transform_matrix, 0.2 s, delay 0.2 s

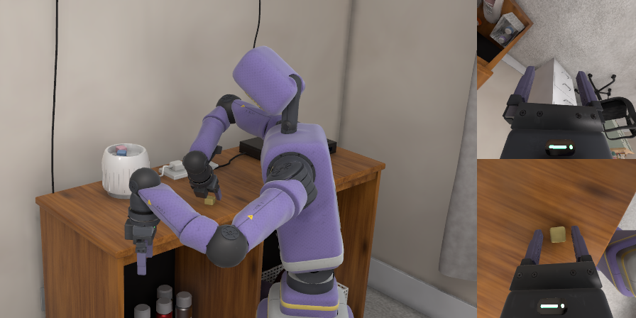R 288 -260 30, -17 -62 -76, -96 27 0, 46. L 379 253 86, 0 0 -100, 0 100 0, 68. Camera 140 1584 814, 4 -94 -34, -100 -5 4
right matrix: -0.203 -0.964 -0.172 0.288 -0.735 0.266 -0.624 -0.260 0.647 0.000 -0.763 0.030; gripper: 0.046
left matrix: -1.000 0.000 -0.002 0.379 0.000 1.000 0.000 0.253 0.002 0.000 -1.000 0.086; gripper: 0.068

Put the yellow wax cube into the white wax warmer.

right matrix: -0.203 -0.964 -0.169 0.287 -0.737 0.264 -0.622 -0.260 0.645 -0.002 -0.764 0.020
left matrix: -1.000 0.000 -0.001 0.379 0.000 1.000 0.000 0.252 0.001 0.000 -1.000 0.086
